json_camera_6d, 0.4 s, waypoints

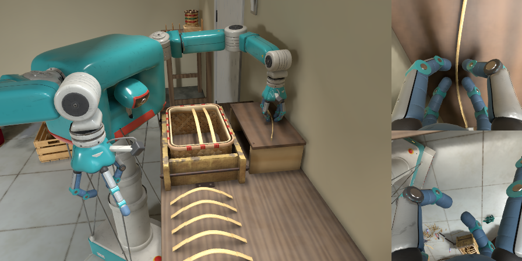R -194 126 601, 2 87 50, -72 36 -59, 21, tips 0 -17 111, 94 0 111, 0 17 111, -94 0 111. L 283 -50 1078, 3 87 49, -77 34 -54, 26, tips 0 19 123, 19 0 123, 0 -20 123, -20 0 123. Base. Camera 628, -3 -87 -49
{"right": {"position": [-0.194, 0.126, 0.601], "rotation": [0.692, 0.348, -0.633, -0.722, 0.360, -0.591], "gripper": 0.021, "thumb": [0.000, -0.017, 0.111], "index": [0.094, 0.000, 0.111], "middle": [0.000, 0.017, 0.111], "ring": [-0.094, 0.000, 0.111]}, "left": {"position": [0.283, -0.050, 1.078], "rotation": [0.639, 0.362, -0.678, -0.768, 0.336, -0.545], "gripper": 0.026, "thumb": [0.000, 0.019, 0.123], "index": [0.019, 0.000, 0.123], "middle": [0.000, -0.020, 0.123], "ring": [-0.020, 0.000, 0.123]}, "base": [0.000, 0.000, 0.000]}

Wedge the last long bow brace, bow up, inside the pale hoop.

{"right": {"position": [-0.194, 0.127, 0.601], "rotation": [0.681, 0.353, -0.642, -0.732, 0.356, -0.581], "gripper": 0.021, "thumb": [0.000, -0.018, 0.112], "index": [0.097, 0.000, 0.107], "middle": [0.000, 0.017, 0.110], "ring": [-0.097, 0.000, 0.107]}, "left": {"position": [0.283, -0.051, 1.077], "rotation": [0.651, 0.356, -0.671, -0.759, 0.342, -0.554], "gripper": 0.017, "thumb": [0.000, 0.014, 0.123], "index": [0.014, 0.000, 0.123], "middle": [0.000, -0.016, 0.123], "ring": [-0.016, 0.000, 0.123]}, "base": [-0.001, 0.000, 0.001]}
